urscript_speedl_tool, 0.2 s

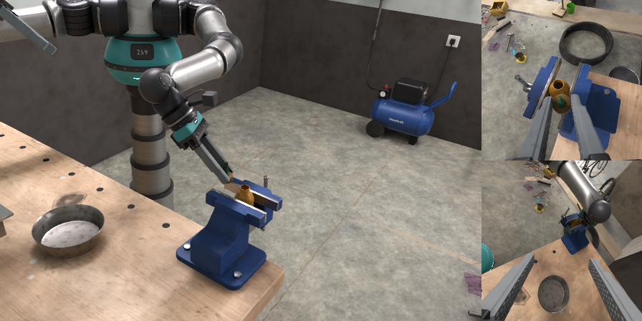R -387 248 853, 77 64 -7, 24 -38 -90, 80. L -6 469 746, 62 77 -12, -19 0 -98, 26. Camera 647, 3 50 86, 100 -6 0

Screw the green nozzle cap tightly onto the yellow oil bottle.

speedl(in_tool([0.000, 0.000, 0.000, 0.00, 0.00, 0.00]), a=5) # right
rq_move(0) # right
speedl(in_tool([0.013, -0.006, 0.017, 0.09, 0.00, -0.11]), a=5) # left
rq_move(254) # left
